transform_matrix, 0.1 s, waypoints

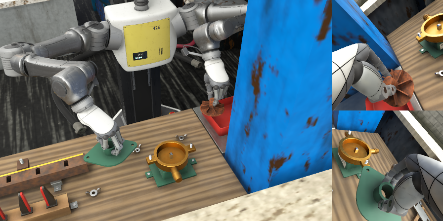R 706 -315 155, 0 0 -100, 84 54 0, 35, tips 14 24 134, 26 75 135, 7 75 135, -11 47 60. L 616 85 146, 1 -1 -100, -100 -3 -1, 8, tips 16 -33 134, 17 -66 135, 7 -49 68, -12 -46 60. Base. Camera 1427 -383 913, -71 25 -66, 35 94 -2
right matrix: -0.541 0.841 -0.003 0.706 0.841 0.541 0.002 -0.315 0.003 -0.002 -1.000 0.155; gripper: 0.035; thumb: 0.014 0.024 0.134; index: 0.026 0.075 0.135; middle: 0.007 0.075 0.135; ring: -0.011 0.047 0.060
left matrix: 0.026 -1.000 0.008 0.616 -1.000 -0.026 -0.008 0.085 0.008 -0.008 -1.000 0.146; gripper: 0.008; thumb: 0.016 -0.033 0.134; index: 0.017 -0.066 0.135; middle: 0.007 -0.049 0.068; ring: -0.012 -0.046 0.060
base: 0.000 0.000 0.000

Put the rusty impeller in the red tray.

right matrix: -0.546 0.838 0.008 0.706 0.838 0.546 0.001 -0.315 -0.004 0.007 -1.000 0.157; gripper: 0.021; thumb: 0.017 0.060 0.122; index: 0.024 0.056 0.130; middle: 0.006 0.057 0.128; ring: -0.012 0.046 0.060
left matrix: 0.017 -1.000 -0.001 0.596 -1.000 -0.017 -0.003 0.149 0.003 0.001 -1.000 0.131; gripper: 0.000; thumb: 0.019 -0.065 0.120; index: 0.024 -0.034 0.120
